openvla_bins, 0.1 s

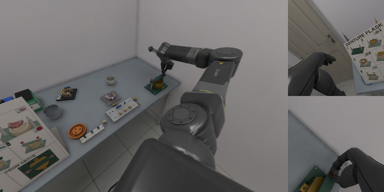R 145 -183 817, -10 68 72, 60 -54 59, 7, tips 2 34 123, 22 50 124, 8 63 127, -10 43 56, -22 41 51. L -511 300 0, -38 51 77, 78 63 -3, 96, tips 15 12 123, 21 -106 124, 4 -106 125, -13 -107 122, -28 -104 102. Base. Head -60 43. Camera 1318, 9 -69 -72

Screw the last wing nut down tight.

128 128 128 128 123 123 0 128 126 129 128 130 128 128 129 128 128 128 128 128 128 128 128 128 128 128 128 128 255 128 128 128 128 128 128 128 128 128 128 128 128 128 128 128 128 128 128 128 128
